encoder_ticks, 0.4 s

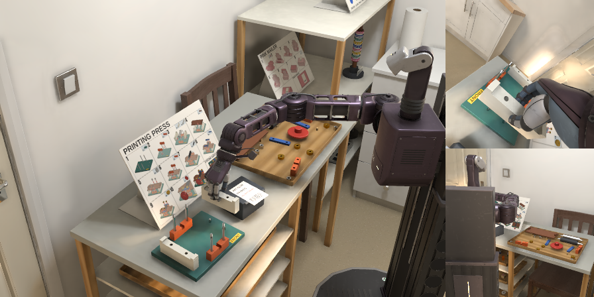R joints 89 10 -91 57 96 -52 -10, 623 73 136, -1 0 -100, 57 82 -1, 19, tips 13 23 105, 20 55 105, 6 55 106, -8 36 47, -18 35 43. Torso joints 578. Base. Camera 573 1348 1153, 3 -84 -55, -100 -3 0
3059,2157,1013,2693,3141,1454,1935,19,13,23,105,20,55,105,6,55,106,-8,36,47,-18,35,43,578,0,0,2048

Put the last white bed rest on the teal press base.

2985,2101,1016,2597,3116,1506,1885,4,14,38,100,19,50,103,5,47,103,-8,36,47,-18,35,43,578,0,0,2048
